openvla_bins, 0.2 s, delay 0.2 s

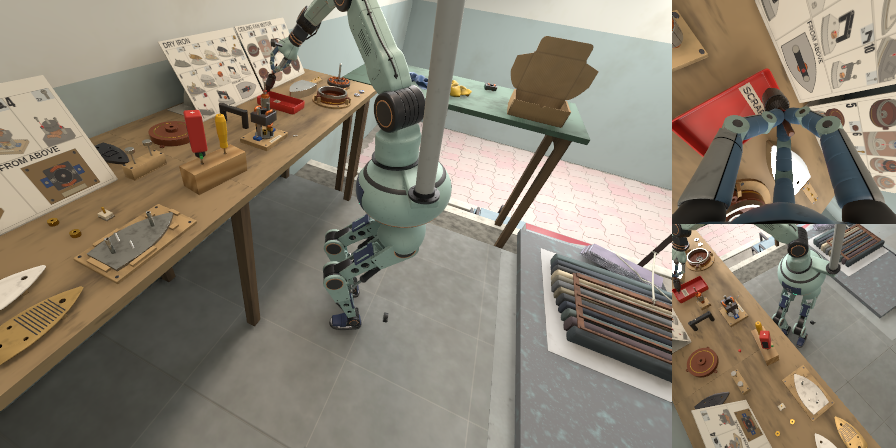R -268 -687 1389, -64 43 64, -7 -86 51, 3, tips 0 -9 146, 8 4 147, -9 5 146. Base. Camera 1412, 10 -75 -66

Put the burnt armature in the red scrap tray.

128 136 135 128 127 129 0 128 128 128 128 128 128 128 128 128 128 128 128
